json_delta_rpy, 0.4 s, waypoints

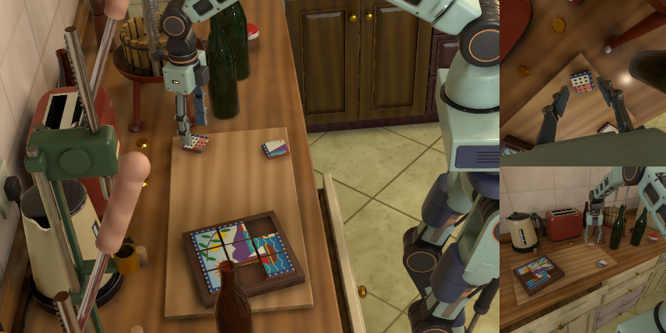R 652 -36 67, 0 0 -100, -31 -95 0, 67. Base. Camera 324 1401 1100, 11 -78 -62, -99 -8 -7

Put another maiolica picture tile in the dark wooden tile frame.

{"arm": {"position": {"x": 0.3, "y": -0.1, "z": -25.0}, "rotation": {"roll": -0.1, "pitch": 0.0, "yaw": 0.1}}}
